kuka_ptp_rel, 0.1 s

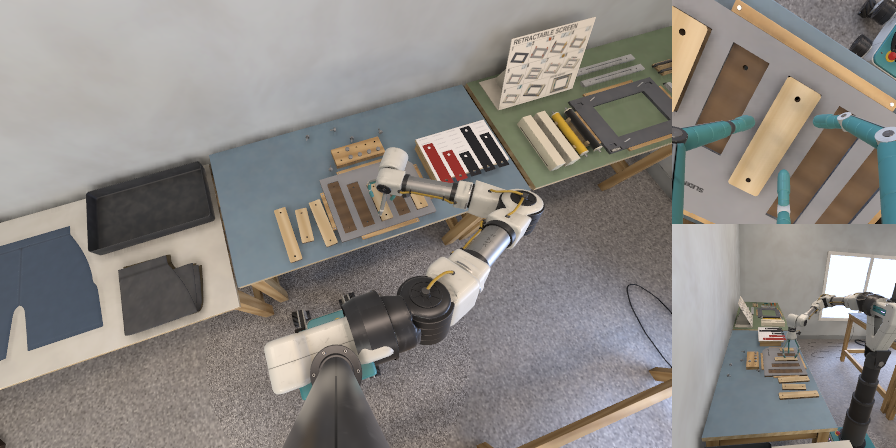R joints 62 69 -86 118 70 -75 -40, 463 -354 56, 0 -1 -100, -3 100 -1, 77, tips 0 -45 200, 39 22 200, -39 22 200. Torso joints 498. Base. Camera 28 -29 1137, 34 -10 -93, -30 -95 0

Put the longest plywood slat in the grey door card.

PTP_REL {A1 -0.12, A2 -2.54, A3 0.09, A4 0.59, A5 -0.80, A6 -1.28, A7 2.91}
